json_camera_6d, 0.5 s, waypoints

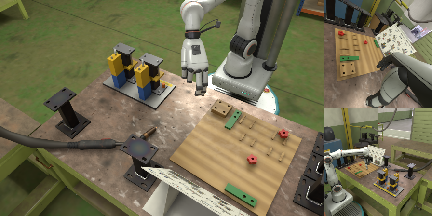R 154 -119 1138, 0 62 79, 11 78 -61, 112, tips 21 0 177, 34 133 178, 9 133 178, -14 57 94, -31 55 85. Base. Camera 981, -5 -65 -76
{"arm": {"position": [0.154, -0.119, 1.138], "rotation": [0.993, -0.088, 0.073, 0.115, 0.780, -0.615], "gripper": 0.112, "thumb": [0.021, 0.000, 0.177], "index": [0.034, 0.133, 0.178], "middle": [0.009, 0.133, 0.178], "ring": [-0.014, 0.057, 0.094], "little": [-0.031, 0.055, 0.085]}, "base": [0.000, 0.000, 0.000]}

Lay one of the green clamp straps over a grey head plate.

{"arm": {"position": [0.268, -0.013, 1.140], "rotation": [0.763, -0.509, 0.399, 0.646, 0.565, -0.514], "gripper": 0.112, "thumb": [0.021, 0.000, 0.177], "index": [0.034, 0.133, 0.178], "middle": [0.009, 0.133, 0.178], "ring": [-0.014, 0.057, 0.094], "little": [-0.030, 0.055, 0.084]}, "base": [0.000, 0.000, 0.000]}
